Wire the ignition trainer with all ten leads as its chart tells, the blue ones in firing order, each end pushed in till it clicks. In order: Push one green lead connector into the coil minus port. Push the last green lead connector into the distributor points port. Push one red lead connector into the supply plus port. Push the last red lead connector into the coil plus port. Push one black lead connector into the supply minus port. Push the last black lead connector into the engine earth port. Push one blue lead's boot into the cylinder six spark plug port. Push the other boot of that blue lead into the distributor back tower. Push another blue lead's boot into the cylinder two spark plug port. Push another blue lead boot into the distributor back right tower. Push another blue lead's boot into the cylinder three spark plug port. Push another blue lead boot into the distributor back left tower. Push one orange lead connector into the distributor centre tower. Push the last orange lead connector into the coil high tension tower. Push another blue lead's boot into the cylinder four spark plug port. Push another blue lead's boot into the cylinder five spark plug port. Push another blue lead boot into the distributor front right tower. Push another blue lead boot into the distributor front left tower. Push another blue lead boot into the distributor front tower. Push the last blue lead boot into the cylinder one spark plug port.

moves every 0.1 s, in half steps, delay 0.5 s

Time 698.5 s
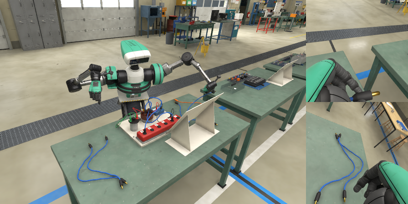C529 R414661531500600500515500401016t515525624i516568625m506544574r490540566l479539560e351660592 L640681639565569530545497411003t515466624i516442626m507455563r489457556l478458551e576615663

L492448485500542471500e482492562
L493448486498544471500e478494565
L493450488497542470500e480504570
L493448488492542470500e486518577
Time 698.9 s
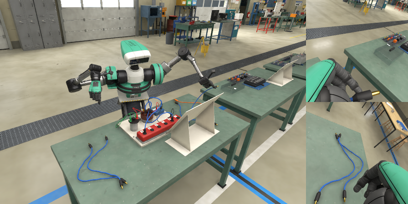C529 R414661531500600500515500401016t515525624i516568625m506544574r490540566l479539560e351661592 L639667632582557509512498401004t515466624i516442626m507455562r490457555l477458550e569607671

L493448488489540468500t502480493i503520492m499500501r500500501e484522576
L492448489487540467500t502482494i502518493e474512565
L491450491484538468500t502478492i502521491l500500501e477520562
L491446491480534466500t502480493i502520492e482524558
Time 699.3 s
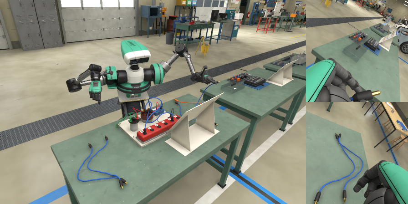C529 R414661531500600500515500401016t515525624i516568625m506544574r490540566l479539560e351661592 L637656628590539480479499402003t515466624i517441626m507455562r490457555l478458550e565607685

L489444490476530467500t502482493i503517493e484520543
L489442490474526466500t503478492i504521491e488516530
L486436491471518464500t502479492i503520492r500500499
L485432491469512463500t502478492i504521491
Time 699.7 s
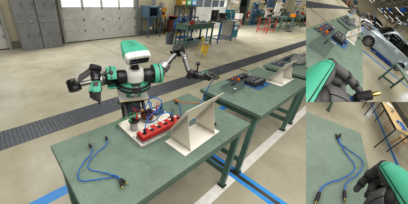C529 R414661531500600500515500401016t515525624i516568625m506544574r490540566l479539560e351661592 L636646625587518455454499411003t515466624i517442626m506455563r490457556l478458550e562609697

L484426492468506465500t503475490i505524489
L480422495468502465500t503471488i506528487
L476416500469500468500t501478492i503521491m500500499l501500499e526516488
L474410503472500471500e519514491
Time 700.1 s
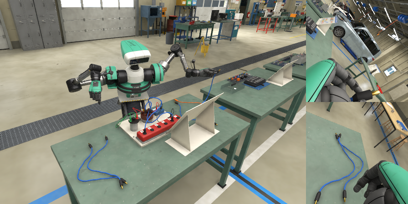C529 R414661531500600500515500401016t515525624i516568625m506544574r490540566l479539560e351661592 L633631622574485435434500425003t516466624i516442625m506455563r490457556l478458551e559615707

L472402509476500476500t501479492i503519492
L470400512484500482500t502478492i504521492
L473406514492500489500t501482494i503517494
L479420512495500496500t502478492i504521491m500500501l500500501
